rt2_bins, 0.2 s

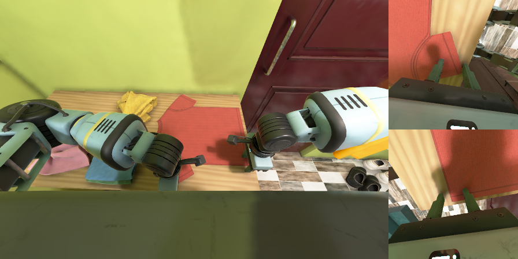R 347 -195 16, -1 -1 -100, 100 -3 -1, 45. L 289 68 15, 0 1 -100, -100 3 0, 45. Base. Head 0 56. Camera 178 0 485, 56 0 -83, 0 -100 0

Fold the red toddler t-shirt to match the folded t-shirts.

0 128 128 127 128 128 128 149 128 128 127 128 128 128 152 128 128 128 128 128
